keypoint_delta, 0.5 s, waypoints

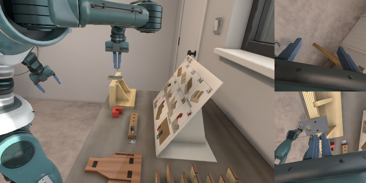R -92 212 871, 0 100 -2, 100 0 -4, 8. L -495 379 974, 24 87 44, 80 -43 42, 88. Base. Camera 1240, 2 37 93, 100 -5 0

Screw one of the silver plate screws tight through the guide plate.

R491527527508500500492500501 L500500500
